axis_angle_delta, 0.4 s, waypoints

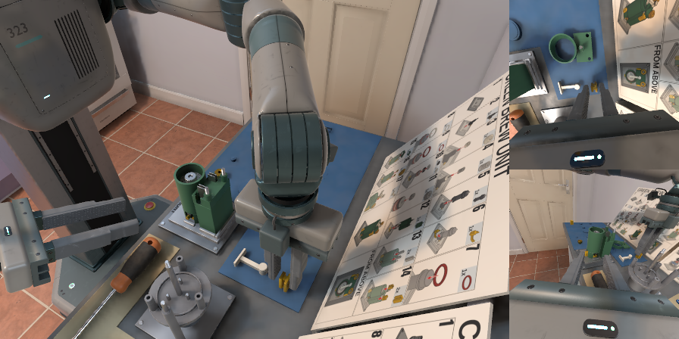R 435 -191 99, 39 86 -34, 91 -42 0, 46. L 692 -130 37, 0 0 -100, 100 -1 0, 25. Camera 808 -386 538, -38 61 -70, 87 49 -4

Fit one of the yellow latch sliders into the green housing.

right position: 0.0 0.0 0.0; rotation: -0.40 -0.58 -0.71 0.1
left position: 0.0 -0.1 0.6; gripper: 0.0
